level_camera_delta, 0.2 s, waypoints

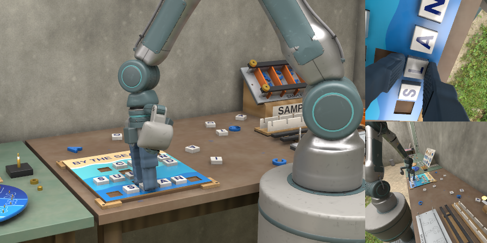R -75 501 1306, 9 98 -16, 47 -19 -87, 32. Base. Camera 528, 0 26 97, 100 0 0

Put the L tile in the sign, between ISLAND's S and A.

R501491501500500500501 B500500500
